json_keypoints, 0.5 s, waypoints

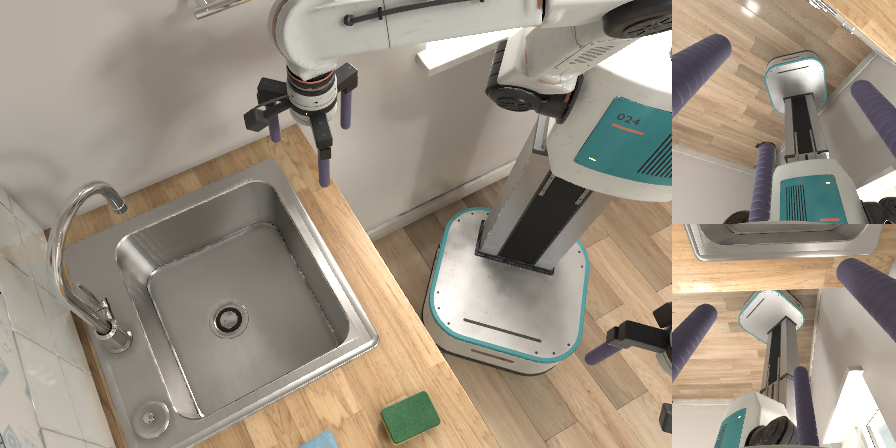R 351 -539 535, 0 0 -100, 0 -100 0, 116. L 566 -19 532, 0 0 -100, 0 -100 0, 116. Camera 841 -357 1276, -44 -13 -89, -29 96 0
{"right": {"points": [350.8, -538.8, 655.0, 350.7, -470.6, 535.1, 350.8, -606.6, 534.9]}, "left": {"points": [565.7, -19.6, 652.1, 565.6, -87.4, 532.0, 565.5, 48.6, 532.2]}}

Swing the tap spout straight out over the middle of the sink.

{"right": {"points": [385.1, -701.2, 646.4, 418.7, -657.7, 528.6, 419.0, -757.5, 534.3]}, "left": {"points": [565.7, -19.7, 652.1, 565.7, -87.6, 532.0, 565.7, 48.4, 532.1]}}
